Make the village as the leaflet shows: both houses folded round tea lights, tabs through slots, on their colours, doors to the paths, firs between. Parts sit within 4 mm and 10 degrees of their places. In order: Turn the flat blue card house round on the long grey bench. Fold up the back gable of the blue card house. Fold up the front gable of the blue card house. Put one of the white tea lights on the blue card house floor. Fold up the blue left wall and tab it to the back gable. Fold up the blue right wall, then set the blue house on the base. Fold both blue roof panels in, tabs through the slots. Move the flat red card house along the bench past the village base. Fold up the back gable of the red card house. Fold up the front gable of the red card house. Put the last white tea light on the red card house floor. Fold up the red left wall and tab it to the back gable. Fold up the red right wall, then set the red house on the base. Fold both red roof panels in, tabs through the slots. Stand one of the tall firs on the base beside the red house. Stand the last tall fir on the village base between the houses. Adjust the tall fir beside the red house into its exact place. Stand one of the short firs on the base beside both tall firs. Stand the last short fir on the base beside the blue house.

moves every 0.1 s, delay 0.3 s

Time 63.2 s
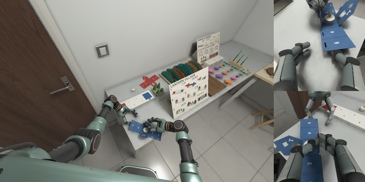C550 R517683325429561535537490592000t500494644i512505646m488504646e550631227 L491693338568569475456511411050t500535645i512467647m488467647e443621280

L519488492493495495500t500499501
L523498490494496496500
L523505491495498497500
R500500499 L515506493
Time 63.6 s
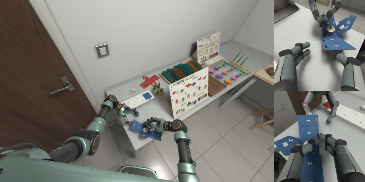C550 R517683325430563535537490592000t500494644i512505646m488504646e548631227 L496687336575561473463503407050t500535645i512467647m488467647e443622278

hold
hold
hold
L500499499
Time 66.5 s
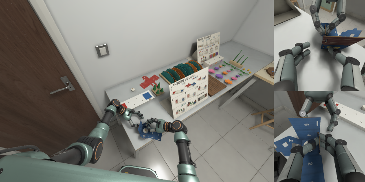C550 R516683324430563535537490592000t500494644i512505646m488505646e548631226 L504687331578557475470500405049t500534645i512467647m488467647e447625272

hold
Lt500500501
L495498501t500500501
L489499503
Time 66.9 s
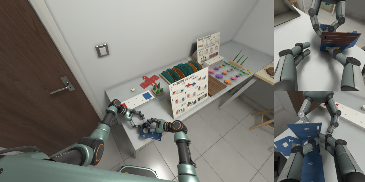C550 R516683324430563535537490592000t500494644i512505646m488505646e548631226 L505687331578558475470500405050t500534645i512467647m488467647e448625271

L490499502
hold
hold
hold
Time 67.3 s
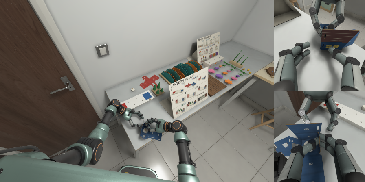C550 R516683324430563535537490592000t500494644i512505646m488505646e548631226 L502687332578558476470500405050t500534646i512467647m488467647e446625272

Rt500509496i500490496m500493497 L492495502
Rt500503499i500497499m500498499 L484490505
Rt500499500i500501500m500501500 L480487506
L481488505
Rt500498500i500501500m500501500 L488492502
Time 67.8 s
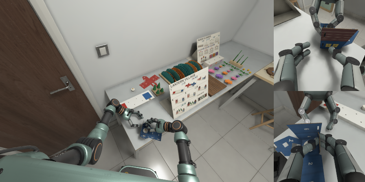C550 R516683324430563535537490592000t500494645i512505647m488505646e548631226 L500686332578558476470500405050t500534646i512467647m488467647e444625272

Rt500497500i500502500m500502500
Rt500491500i500509499m500509499 L500499499
Rt500487500i500511499m500511500
Rt500491501i500509500
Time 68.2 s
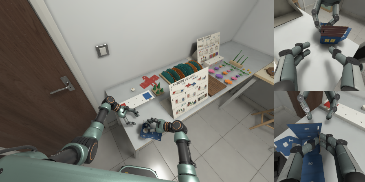C550 R516683324430563535537490592000t500492645i512507647m488507646e548631226 L494682334578558476470500405050t500534646i512467647m488467647e440625272

hold
hold
hold
hold
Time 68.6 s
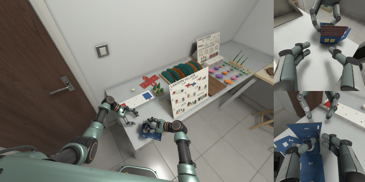C550 R516684324430563535537490592019t500481645i512517646m488517646e548631226 L494682334578558476470500405050t500534646i512467647m488467647e440625272

R506493496t500499500i500502500m500502500 L493489507510500505500t500498500i500502500m500502500
R513487493 L486478516519501510500t500493498i500505499m500505499
R519482489 L483473519523501513500t500495500i500505500m500505500
R523479487t500499500 L483473519523501513500t500495500i500505500m500505500
R526477486 L484474519523501513500t500496500i500504500m500504500
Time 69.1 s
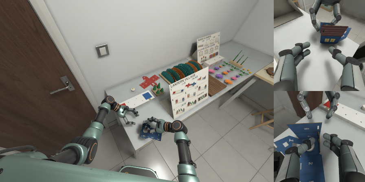C550 R518682323430563535537490592022t500480646i512519647m488519646e550631224 L492679336575563481470507405048t500533646i512468647m488468647e440626269

R525477487t500496500i500504500m500504500 L484475519523502513500t500495500i500505500m500505500
R516483491t500488500i500512500m500512500 L484475519524502513500t500495500i500505500m500505500
R505492497t500487500i500513500m500513500 L485477517521501511500t500496500i500505500m500505500
L490485511514501507500t500496500i500505500m500504500
